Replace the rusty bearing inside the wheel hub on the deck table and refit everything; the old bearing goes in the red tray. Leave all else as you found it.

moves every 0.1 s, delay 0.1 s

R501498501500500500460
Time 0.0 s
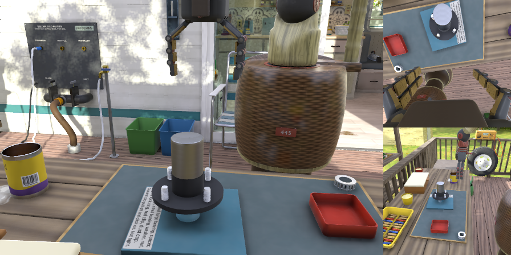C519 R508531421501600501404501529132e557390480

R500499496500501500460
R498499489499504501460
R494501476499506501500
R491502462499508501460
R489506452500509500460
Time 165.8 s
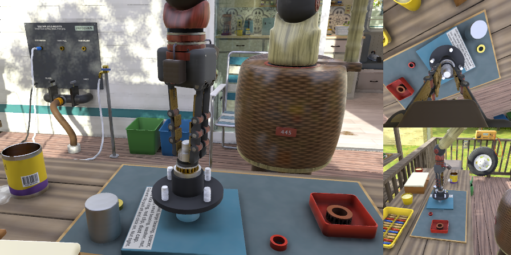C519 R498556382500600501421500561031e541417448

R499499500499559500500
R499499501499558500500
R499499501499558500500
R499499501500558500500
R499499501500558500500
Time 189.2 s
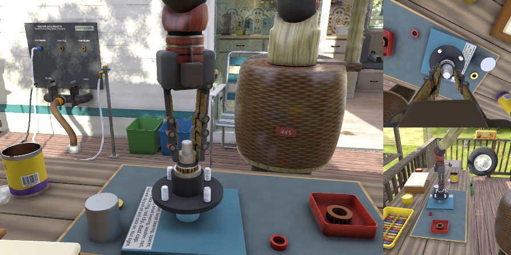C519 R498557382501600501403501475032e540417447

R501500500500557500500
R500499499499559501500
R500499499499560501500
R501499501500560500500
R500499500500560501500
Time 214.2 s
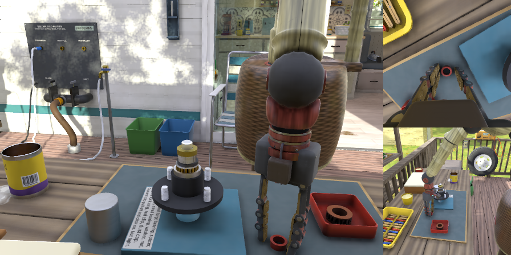C519 R538591364500600501416500554041e557438425

hold
hold
hold
hold
hold
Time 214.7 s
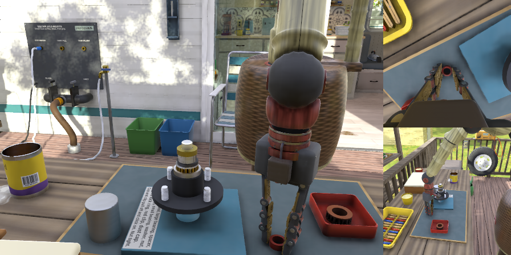C519 R538591364500600501416500554028e557438425

hold
R500494501
R500487501
R499473502
R498461502
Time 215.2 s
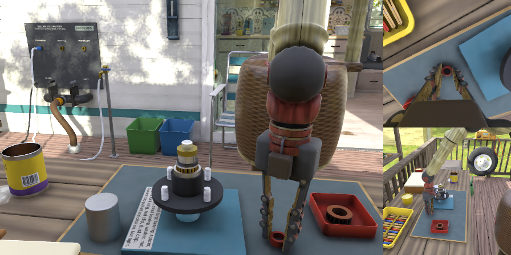C519 R538589364500600501416500554028e557436426

R495452503
R492449505
R487448507
R482449509
R477452512
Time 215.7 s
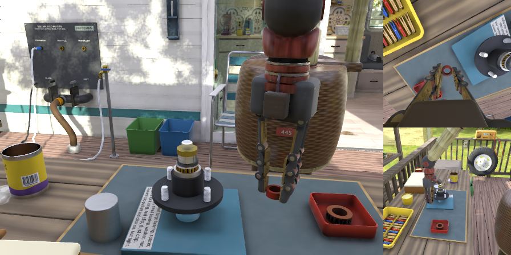C519 R535566365500600500416500554028e558421436

R472456515
R465461517
R460467519
R456477521
R454485522
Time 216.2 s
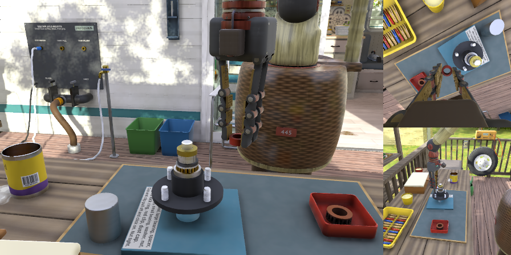C519 R517543373501600500416501554028e554410448

R456495521
R460503519
R473509514
R486509508
R496506503
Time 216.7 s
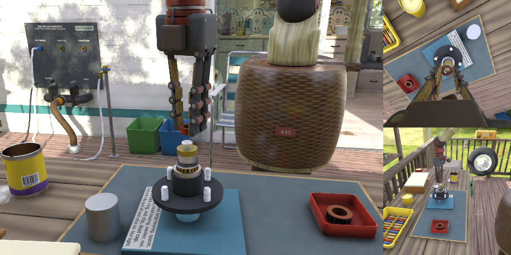C519 R498544382501600501416501554028e544410452

hold
Re498499495
hold
hold
R501502501
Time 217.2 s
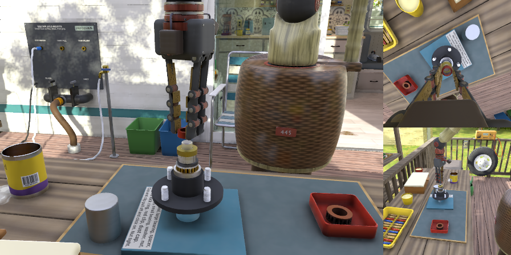C519 R497545382500600501416500554028e543410451

R501506501
R501508501
R501507501
R501506501
R501509501
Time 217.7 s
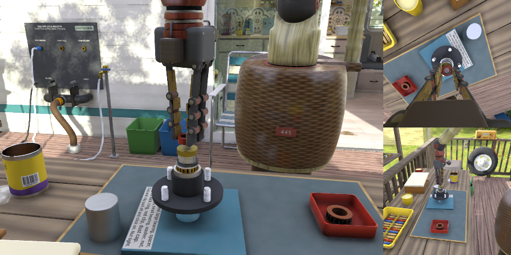C519 R497548382501600501416500554028e542412450

R500515501
R500518501
R500516501
R499521501
R499522501
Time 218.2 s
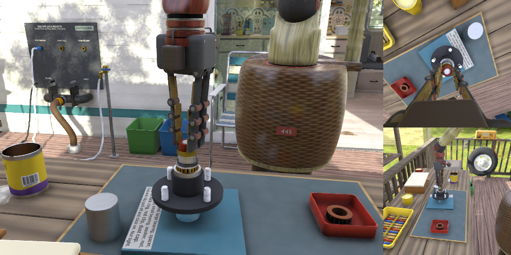C519 R498551382500600500416500554028e541414449

hold
hold
R499516501
R499509501
R499503501
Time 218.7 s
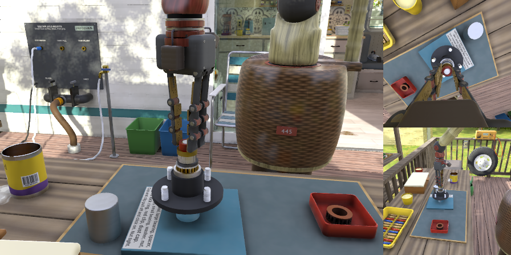C519 R498551382501600500416500554028e541415448

R499497501
R499496501
hold
hold
R499497501499500500512
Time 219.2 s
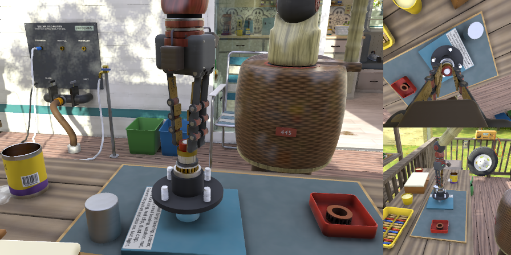C519 R498551382501600501416500554028e542414449

R499498501
hold
hold
hold
hold
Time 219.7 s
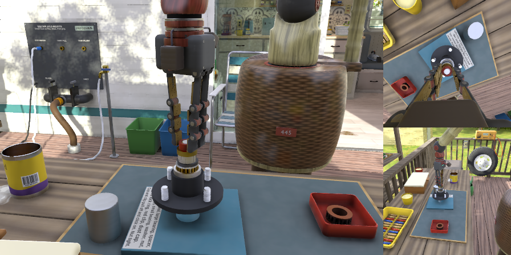C519 R498551382501600501416500554029e541413449

hold
hold
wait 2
R502499501
R503498501
hold
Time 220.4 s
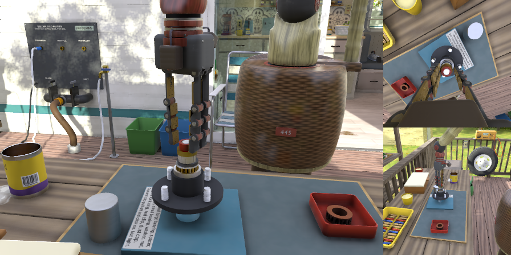C519 R497551382501600500416501554040e541413449

hold
R501499501
hold
R501496501
R501490501
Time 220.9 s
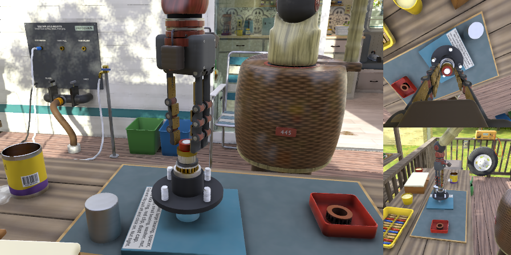C519 R498551382501600500416501554040e542413450

R496482500500500500535
R488474498
R473476495
R458487491
R449504490
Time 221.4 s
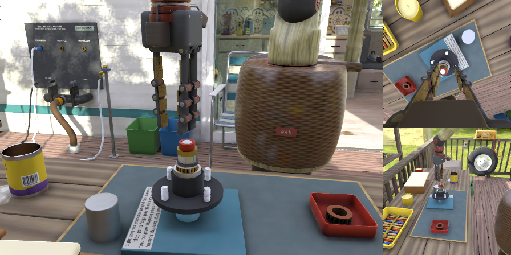C519 R490541381501600500416501554040e541411451

R447516489
R452526490500500501500
R458534491
R466540494
R476544495
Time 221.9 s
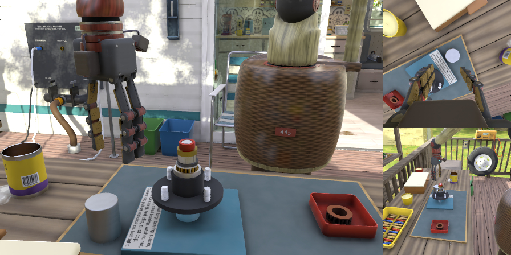C519 R465554374502600501416501554075e525429444

R485541498
R494530499
R500516500
hold
hold
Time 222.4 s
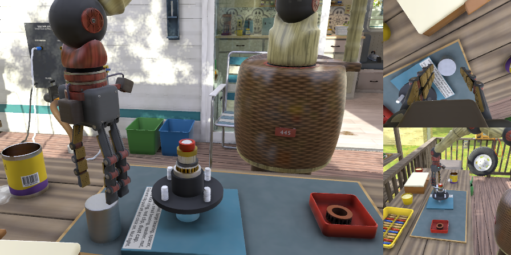C519 R459570373501600501416501554075e518443439

hold
hold
R500507500
R500516500
R501526500
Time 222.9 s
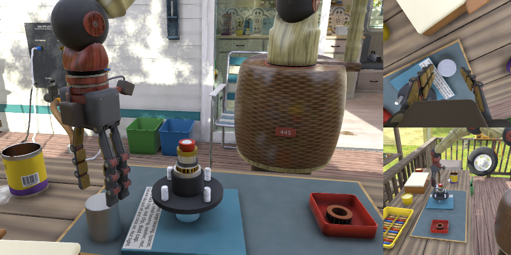C519 R459571373501600500416500554075e517444439

R501528500
R502523501
R502514501
R501504500
hold
